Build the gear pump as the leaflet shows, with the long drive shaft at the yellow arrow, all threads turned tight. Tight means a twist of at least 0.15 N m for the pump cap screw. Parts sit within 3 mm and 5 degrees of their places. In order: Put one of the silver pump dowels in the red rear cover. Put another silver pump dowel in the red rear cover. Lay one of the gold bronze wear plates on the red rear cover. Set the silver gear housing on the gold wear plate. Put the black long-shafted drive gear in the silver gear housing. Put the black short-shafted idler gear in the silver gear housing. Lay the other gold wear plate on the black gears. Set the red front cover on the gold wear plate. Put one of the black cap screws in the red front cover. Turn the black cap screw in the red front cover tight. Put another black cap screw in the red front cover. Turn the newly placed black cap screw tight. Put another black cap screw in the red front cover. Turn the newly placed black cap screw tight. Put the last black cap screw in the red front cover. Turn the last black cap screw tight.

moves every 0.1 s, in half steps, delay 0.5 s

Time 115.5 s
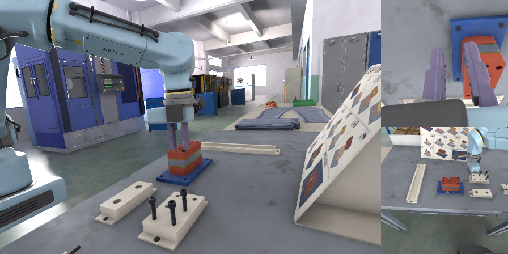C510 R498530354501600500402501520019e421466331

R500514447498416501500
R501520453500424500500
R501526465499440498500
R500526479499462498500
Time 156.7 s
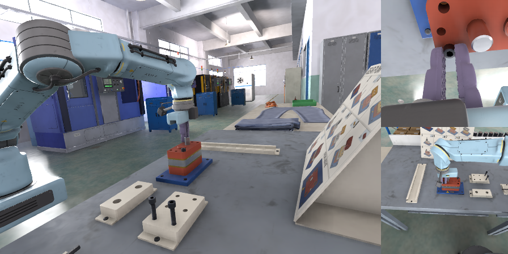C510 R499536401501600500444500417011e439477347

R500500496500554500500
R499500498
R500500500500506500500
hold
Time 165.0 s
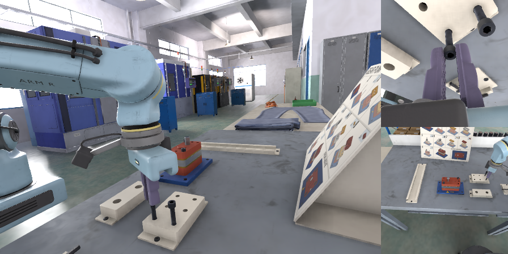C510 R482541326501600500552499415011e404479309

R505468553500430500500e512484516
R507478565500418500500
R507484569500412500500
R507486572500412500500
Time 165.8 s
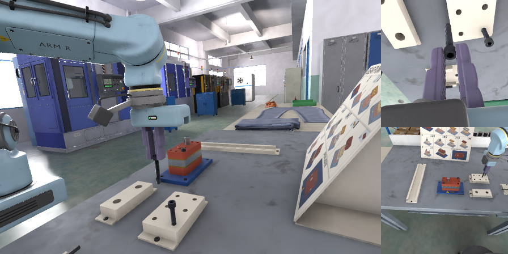C510 R484527341501600499596499471011e407469316

R505486573500410500500
R507488572502412499500
R507490569502412499500
R505498557500428500500
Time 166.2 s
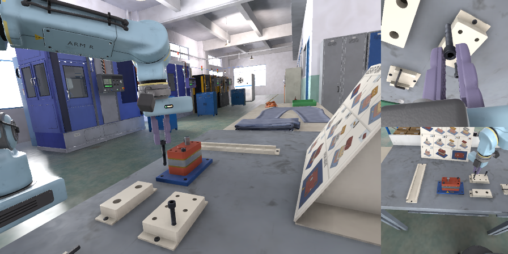C510 R485524357502600500593499537011e413468321

R503504542500448500500
R503508526502468499500
R501508511502486499500
hold
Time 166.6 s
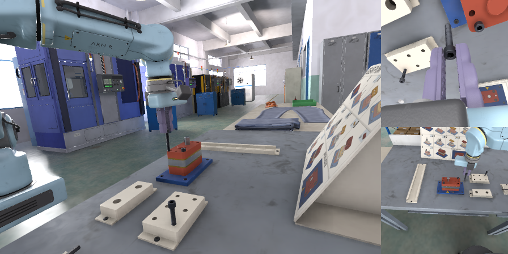C510 R487521374501600501543499590011e419466328

R500502500
hold
hold
R500502500
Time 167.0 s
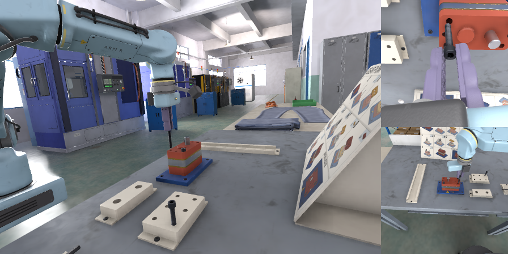C510 R487523379501600501524498597011e422467331

R500504500501500502500
R500508500
R500510500e504514495
R498516501
R500524500
R500528500
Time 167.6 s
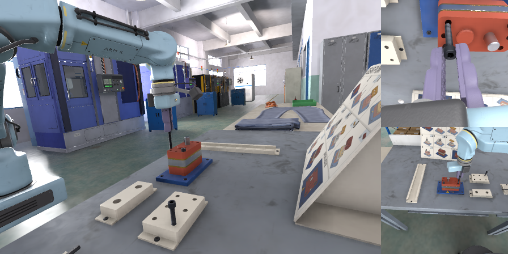C510 R487523379501600502524498597011e422467331

R500530500
R500528500
R500526500
R500522500
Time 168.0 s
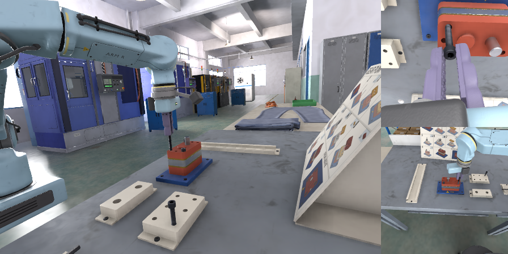C510 R487527379501600502524498597011e423470330

R500516500
R500510500
hold
R500504500
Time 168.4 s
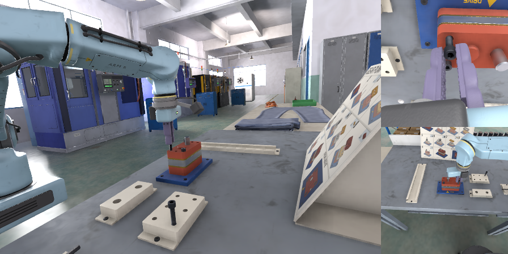C510 R488533379501600502524498597011e424473329

hold
hold
R497504499498526501500
R497504499496554500500
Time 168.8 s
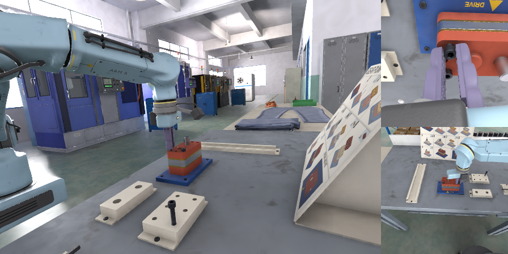C510 R488536379501600502524498597011e425475328

R497504502496576500500e504502502
R497504502498590501500
R498504504499598503500
R498504504498598501500e504506500
R498504504500596500500
R500504504500598500500
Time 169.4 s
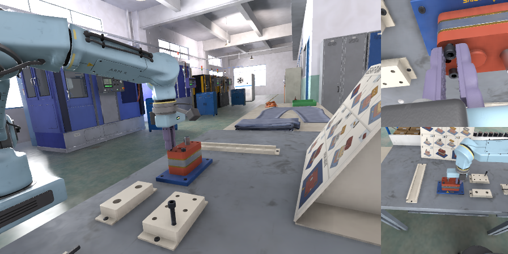C510 R487536379501600500555499583011e425474329

R500504504500598500500
R502504503500598500500e504508500
R502504503500598500500
R504504502500598500500
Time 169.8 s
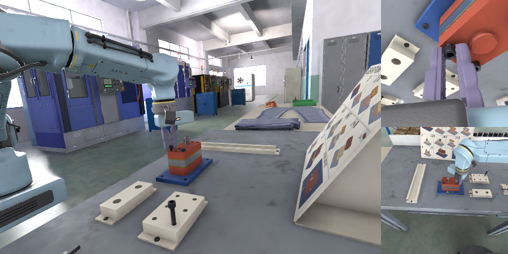C510 R486536380501600500597499526011e426475328

R504504502500598500500e506512499
R505504502500598500500
R504504500500598500500
R504504500500600500500
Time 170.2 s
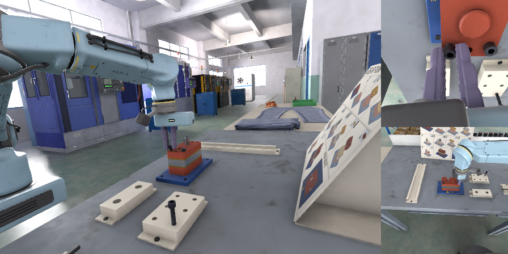C510 R487536381501600500589499454011e426476329

R506504499500602500500e506514499
R505504497500602500500
R505504497501602502500
R504504495501604502500e505512497
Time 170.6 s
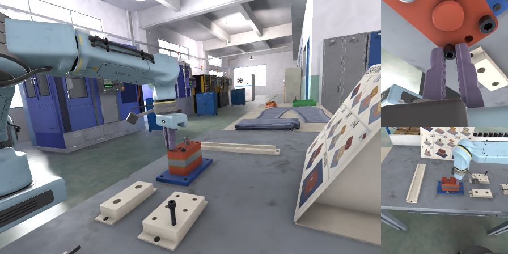C510 R487536382501600500536499407011e427477329

R504504495500604500500
R503504494500602500500
R502504495500602500500e503518494
R501504493500602500500
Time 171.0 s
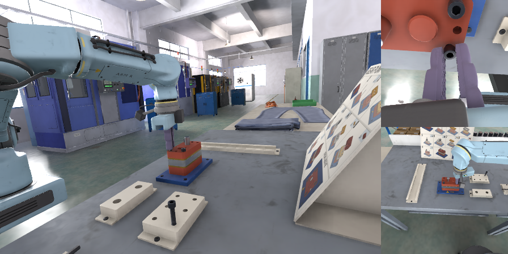C510 R488536382501600500462500408011e428479329

R501504493501602502500
R499504494501604502500
R497504495500602500500e500516491
R497504495500602500500
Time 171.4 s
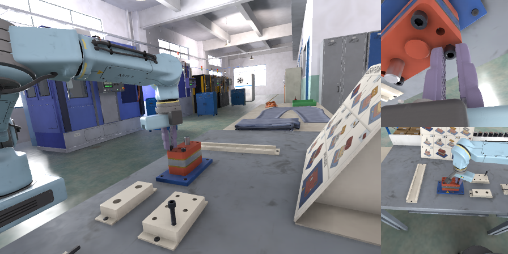C510 R489536381501600499408501460011e429481328

R497504495500600500500
R495504496500586500500e500516491
R496504498500566500500
R496504498500538500500
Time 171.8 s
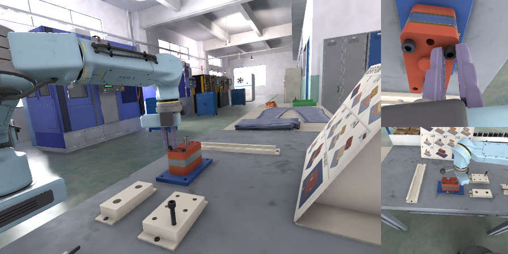C510 R489536380501600499410501544011e429484327

hold
hold
R499504498500502500510
R500504500500502500505
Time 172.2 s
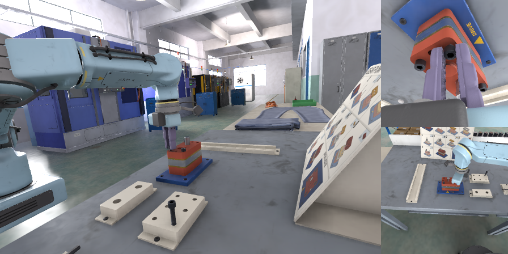C510 R489536379501600499445501584011e429486326

R498504501
hold
R498500501501494502500
R502494499501472502500
